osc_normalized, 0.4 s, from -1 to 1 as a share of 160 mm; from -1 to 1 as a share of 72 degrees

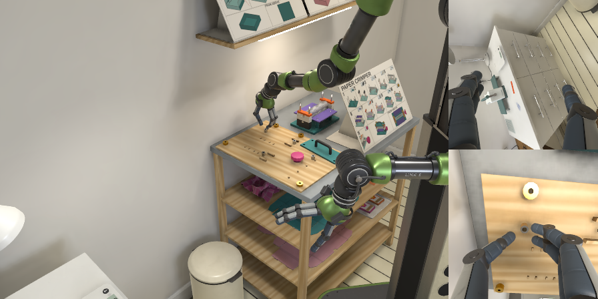R 343 -689 53, 0 0 -100, -73 69 0, 25, tips 0 -22 145, 12 21 147, -12 21 147. L 417 191 198, 76 -7 -65, -64 6 -76, 126, tips 0 75 145, 12 -74 147, -12 -74 147. Base. Camera 657 1027 996, -6 -85 -52, -99 10 -6

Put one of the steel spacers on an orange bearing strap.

[0.003, -0.001, -0.049, 0.000, 0.000, 0.000, 0.58, 0.000, 0.000, 0.000, 0.000, 0.000, 0.000, 0.000, 0.000, 0.000, 0.000, 0.000, 0.000, 0.000, 0.000, 0.000, -1.00, 0.000, 0.000, 0.000, 0.000, 0.000, 0.000, 0.000, 0.000, 0.000, 0.000, 0.000, 0.000]
